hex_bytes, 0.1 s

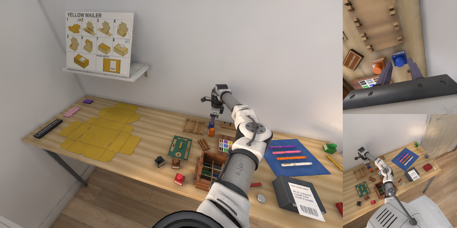R 267 591 620, 1 100 0, 33 0 94, 42. Base. Camera 656, 0 65 76, 100 0 0

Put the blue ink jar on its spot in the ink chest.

8018028288008008009EF800800800
